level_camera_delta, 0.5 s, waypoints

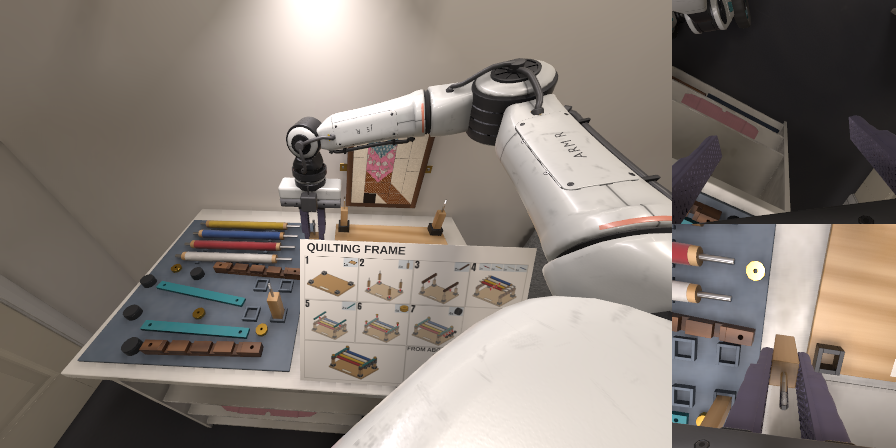R -54 402 415, 0 100 0, 100 0 -5, 23. L -437 349 -81, 0 100 0, -82 0 -57, 128. Base. Head -34 40. Camera 552, 0 64 76, 100 0 0

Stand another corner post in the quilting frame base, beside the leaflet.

R569522469500501499477 L500500500500500500500 E501500
